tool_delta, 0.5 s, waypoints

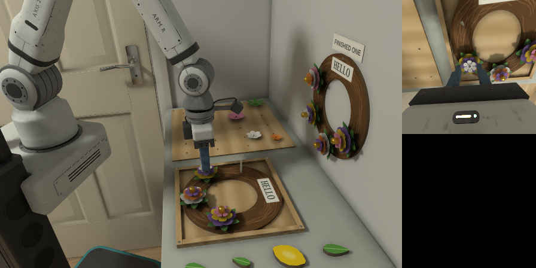R -25 441 633, 1 100 0, 9 0 -100, 37. Base. Camera 499, -4 50 87, 100 8 0

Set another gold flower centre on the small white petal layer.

R502315490500500500484 B500500500
